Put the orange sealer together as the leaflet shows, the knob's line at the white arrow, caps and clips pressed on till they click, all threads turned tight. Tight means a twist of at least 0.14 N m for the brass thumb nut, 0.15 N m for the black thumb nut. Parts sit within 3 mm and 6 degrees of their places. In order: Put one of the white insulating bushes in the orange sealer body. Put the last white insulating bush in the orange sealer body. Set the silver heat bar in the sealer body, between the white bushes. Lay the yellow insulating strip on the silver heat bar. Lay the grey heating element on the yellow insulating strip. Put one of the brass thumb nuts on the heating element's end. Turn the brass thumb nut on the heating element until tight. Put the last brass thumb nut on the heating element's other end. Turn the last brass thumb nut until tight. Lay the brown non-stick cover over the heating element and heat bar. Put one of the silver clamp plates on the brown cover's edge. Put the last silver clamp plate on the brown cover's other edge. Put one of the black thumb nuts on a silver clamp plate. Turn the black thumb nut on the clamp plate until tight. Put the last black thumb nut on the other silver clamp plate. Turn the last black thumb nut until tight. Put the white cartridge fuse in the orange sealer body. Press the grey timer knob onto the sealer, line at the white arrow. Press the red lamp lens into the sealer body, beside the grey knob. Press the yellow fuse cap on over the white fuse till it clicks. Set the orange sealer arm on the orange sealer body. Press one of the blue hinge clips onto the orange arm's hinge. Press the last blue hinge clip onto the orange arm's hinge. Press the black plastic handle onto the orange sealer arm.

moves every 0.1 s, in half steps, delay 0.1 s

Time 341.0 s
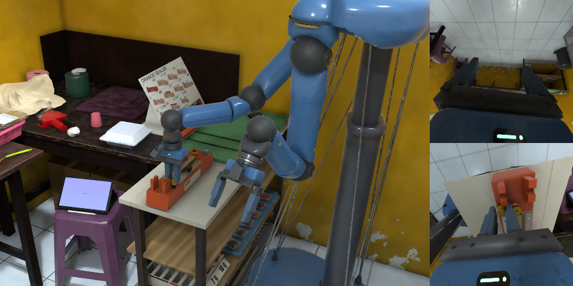C526 R466709594500600500409500542022e536644633 L511670490465583456578500438094e569674563

hold
hold
hold
hold
R501480503500498500500
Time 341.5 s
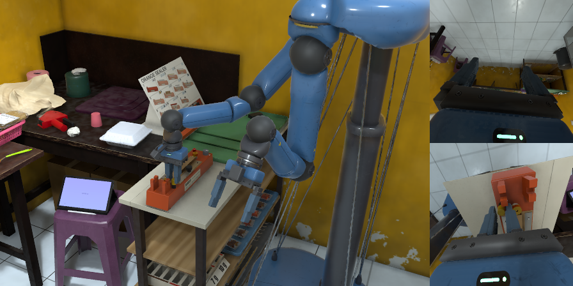C526 R466709594500600500409500542022e536644633 L510670490465583456578500438094e569674563

R501464511500494500500
R504468541500476500500
R508478574500454500500
R507484595500442500500
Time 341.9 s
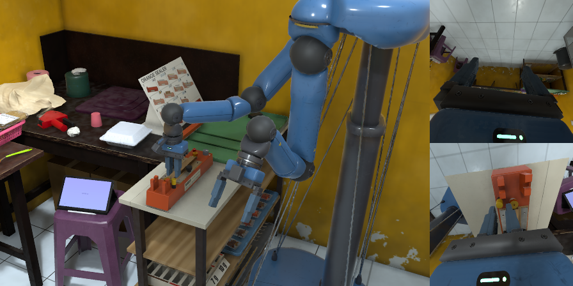C526 R467704598500600500406500534022e538647636 L511670490465583456578500438094e569674563

R507490603501438498500
R509492604501438498500
R509494602501438498521
R509494604502436501500
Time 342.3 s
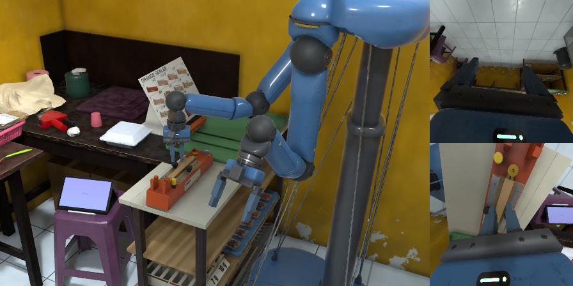C526 R468701620500600499401500489022e542655647 L511670491465583456578500438094e569674563

R507494603502438501500
R507496603501438498500
R509496604501436498500
R509496604502436501500
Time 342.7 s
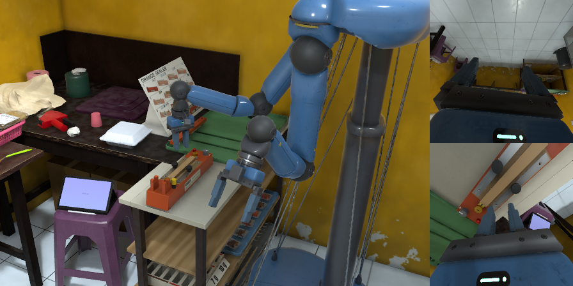C526 R470699643500600499417500444037e546660657 L511670490465583456578500438094e569674563

R508496601502436501500
R508496601501438498500
R509496604501438498500
R507496603502436501500
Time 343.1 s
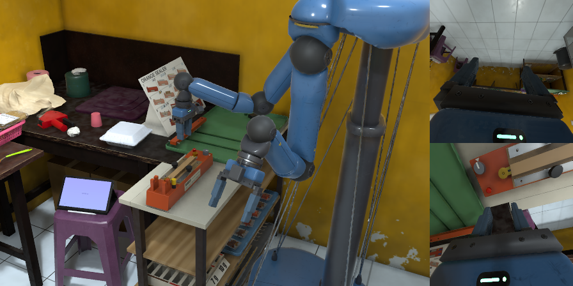C526 R472698666501600499454500411043e549662666 L511670490465583456578500438094e569674563

R508496601502436501500
R508496601502438501500
R508496601500438500500
R507498603500436500500
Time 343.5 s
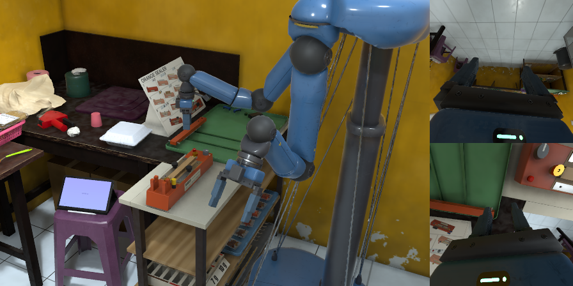C526 R474698689500600500500500400043e549661675 L511670491465583456578500438094e569674563

R507498603502436501500
R508496601502436501500
R508496601502436501500
R508496601502438501500
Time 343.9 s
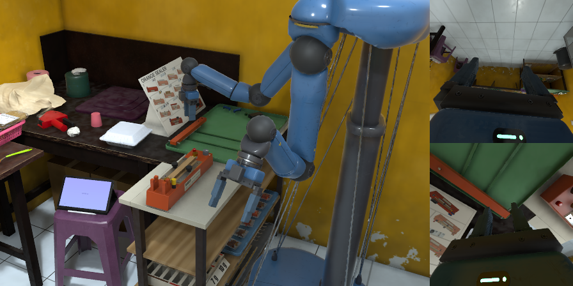C526 R475697712500600500547500412043e548659684 L511670491465583456578500438094e569674563

R509498597503440499500
R506498586502446501500
R505498571500456500500
R504498552500468500500
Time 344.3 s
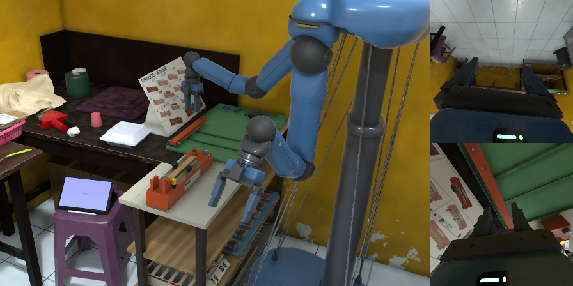C526 R477697733500600500581500441043e545654694 L511670491465583456578500438094e569674563

R504498535502478501500
R501502517502488501500
R501506504
R500508500
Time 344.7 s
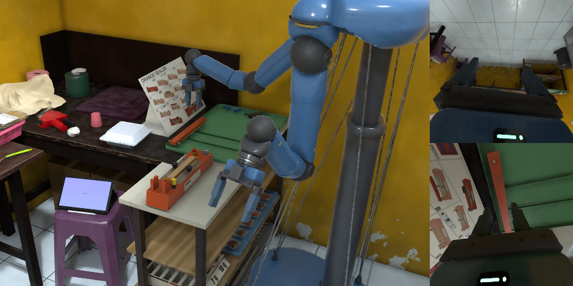C526 R478697742500600500590500457043e544651699 L511670491465583456578500438094e569674563

R501508498
R501506498
R500504500
hold
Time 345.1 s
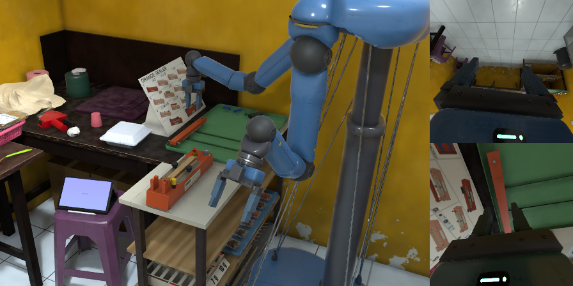C526 R478699741500600500590500457043e545652699 L511670491465583456578500438094e569674563

R500500500
hold
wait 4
R495524490
R491550482
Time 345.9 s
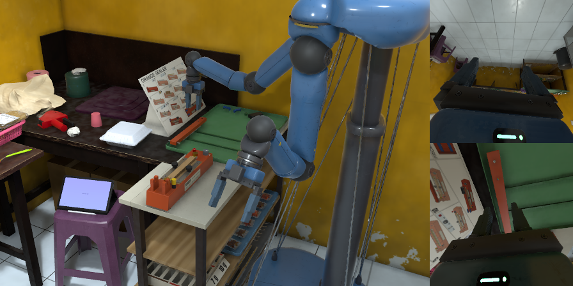C526 R477700741500600501590500457043e545652699 L511670491465583456578500438094e569674563

R490562478
R488564477
R490558480
R494548486
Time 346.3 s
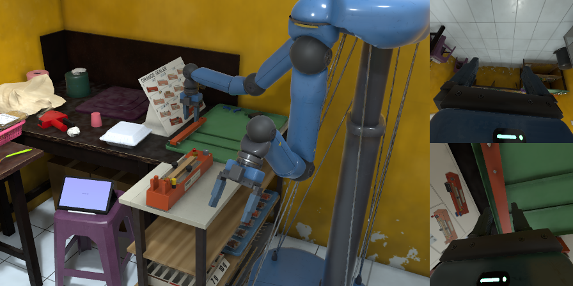C526 R475714736500600500590500457043e544653696 L511670491465583456578500438094e569674563

R496538492
R499532497
R500526500
R500522500
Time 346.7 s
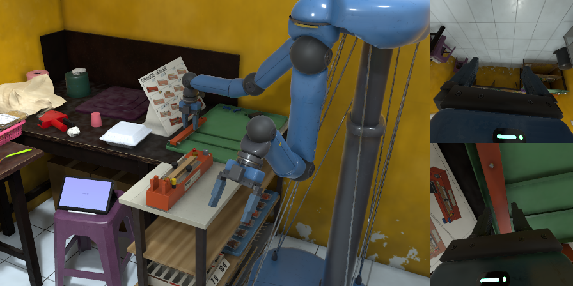C526 R474722735500600500590500457043e543652696 L511670491465583456578500438094e569674563

R500512500
hold
R501500498
R501500498498502499460
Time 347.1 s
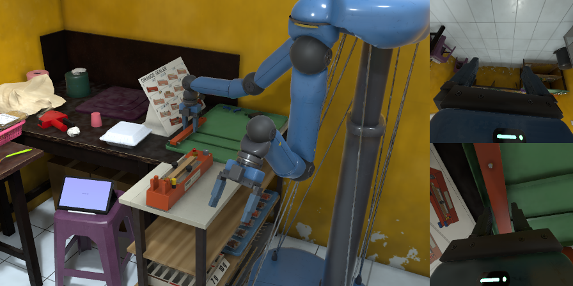C526 R474725735500600500590500457043e543652696 L511670491465583456578500438094e569674563

R500500500498500499460
R499498502500500500460
hold
R503500499500500500460
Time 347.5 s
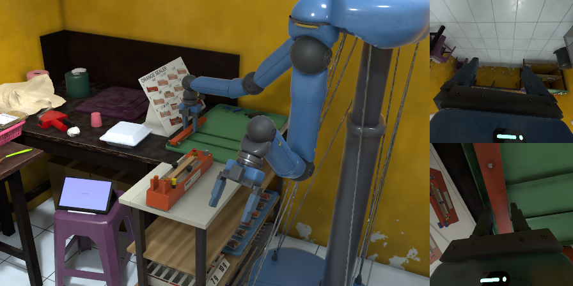C526 R474725735500600500590500457033e543651696 L511670491465583456578500438094e569674563

hold
R500500500
R500500500500500500500
hold
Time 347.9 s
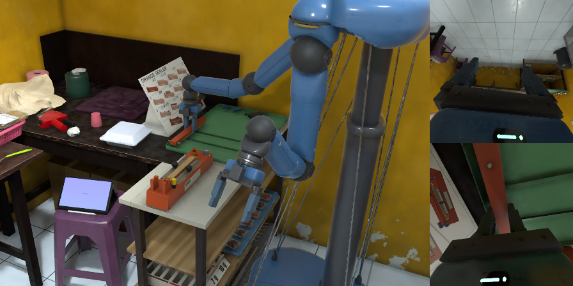C526 R474725735500600500590500457031e543652696 L511670491465583456578500438094e569674563

hold
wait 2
R501478496
R500458485
R498448455
